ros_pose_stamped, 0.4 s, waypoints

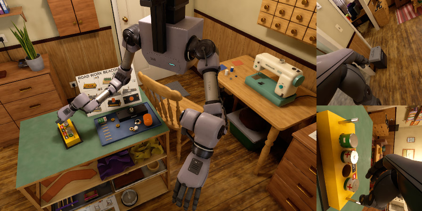R 469 -548 106, -1 -73 -69, 100 3 -4, 41, tips 15 19 124, 23 75 126, 5 75 125, -11 40 61, -27 39 54. L 592 425 394, 0 0 -100, -100 0 0, 96, tips 15 12 123, 26 -105 124, 5 -106 125, -16 -106 122, -40 -102 103. Base. Camera 917 576 1050, -61 -46 -65, -56 82 -5
right_pose: {position: {x: 0.4694, y: -0.5477, z: 0.1064}, orientation: {x: 0.634, y: 0.664, z: -0.289, w: 0.270}}
right_gripper: {position: 0.0411}
right_thumb: {thumb_x: 0.0154, thumb_y: 0.0190, thumb_z: 0.1243}
right_index: {index_x: 0.0230, index_y: 0.0751, index_z: 0.1255}
right_middle: {middle_x: 0.0050, middle_y: 0.0751, middle_z: 0.1250}
right_ring: {ring_x: -0.0114, ring_y: 0.0403, ring_z: 0.0609}
right_little: {little_x: -0.0275, little_y: 0.0391, little_z: 0.0543}
left_pose: {position: {x: 0.5922, y: 0.4247, z: 0.3941}, orientation: {x: 0.707, y: -0.707, z: 0.000, w: 0.000}}
left_gripper: {position: 0.0960}
left_thumb: {thumb_x: 0.0150, thumb_y: 0.0120, thumb_z: 0.1231}
left_index: {index_x: 0.0259, index_y: -0.1054, index_z: 0.1244}
left_middle: {middle_x: 0.0050, middle_y: -0.1062, middle_z: 0.1253}
left_ring: {ring_x: -0.0161, ring_y: -0.1063, ring_z: 0.1217}
left_little: {little_x: -0.0397, little_y: -0.1020, little_z: 0.1032}
base: {forward: 0.0000, left: 0.0000, turn_left: 0.000}

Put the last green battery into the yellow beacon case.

right_pose: {position: {x: 0.4835, y: -0.5284, z: 0.1487}, orientation: {x: 0.594, y: 0.758, z: -0.252, w: 0.098}}
right_gripper: {position: 0.0419}
right_thumb: {thumb_x: 0.0155, thumb_y: 0.0184, thumb_z: 0.1243}
right_index: {index_x: 0.0226, index_y: 0.0755, index_z: 0.1255}
right_middle: {middle_x: 0.0050, middle_y: 0.0750, middle_z: 0.1250}
right_ring: {ring_x: -0.0113, ring_y: 0.0397, ring_z: 0.0658}
right_little: {little_x: -0.0274, little_y: 0.0378, little_z: 0.0596}
left_pose: {position: {x: 0.5923, y: 0.4245, z: 0.3942}, orientation: {x: 0.707, y: -0.707, z: 0.000, w: 0.000}}
base: {forward: 0.0000, left: -0.0001, turn_left: 0.000}
